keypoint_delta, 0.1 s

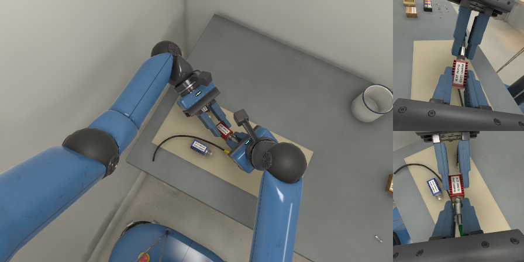R 100 752 219, -27 86 43, 71 -12 69, 17. L 66 770 259, 61 42 -68, -75 0 -67, 24. Base. Camera 871, 0 95 31, 100 0 0

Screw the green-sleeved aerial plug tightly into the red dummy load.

R528504523461484473439504444 L501500500516500515480500483 B500500500
